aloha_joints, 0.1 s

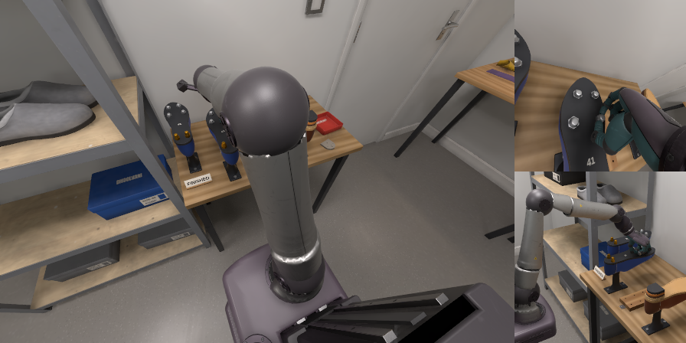R joints -19 20 -17 90 -24 45 54, 606 -11 168, -1 1 -100, 80 -60 -2, 4, tips 18 33 106, 19 61 108, 7 44 64, -9 41 57, -21 41 52. Torso joints 509. Base. Camera 10 123 627, 56 -25 -79, -40 -91 0
[-0.326, 0.356, -0.301, 1.565, -0.416, 0.780, 0.942, 0.05, 0.018, 0.033, 0.106, 0.019, 0.061, 0.108, 0.007, 0.044, 0.064, -0.009, 0.041, 0.057, -0.021, 0.041, 0.052, 0.509, 0.000, 0.000, 0.000]

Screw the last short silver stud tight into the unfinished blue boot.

[-0.454, 0.437, -0.402, 1.474, -0.485, 0.996, 1.313, 0.01, 0.019, 0.033, 0.105, 0.019, 0.060, 0.108, 0.007, 0.044, 0.065, -0.010, 0.041, 0.058, -0.021, 0.041, 0.053, 0.509, 0.000, 0.000, 0.000]
